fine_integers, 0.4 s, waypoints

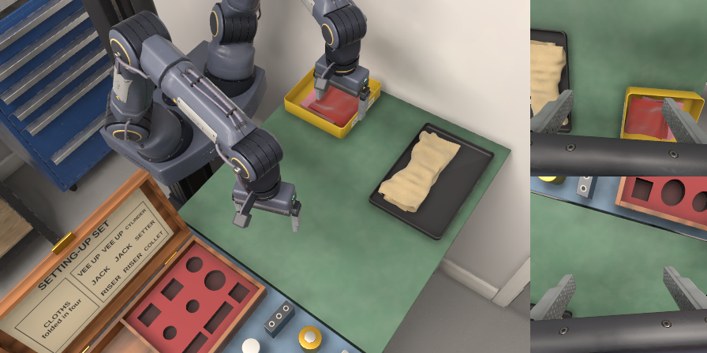R 532 -230 226, 0 -1 -100, -94 -34 0, 104. L 484 100 240, -1 0 -100, -100 0 1, 105. Camera 889 -548 1091, -41 38 -83, 78 62 -10
53173,-23048,22642,25704,-18019,84,10399,48406,10044,23953,22234,-22141,-131,10466

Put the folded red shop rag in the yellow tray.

52879,-22665,23200,25747,-18031,0,11000,48241,8860,24411,22203,-22095,-101,11000
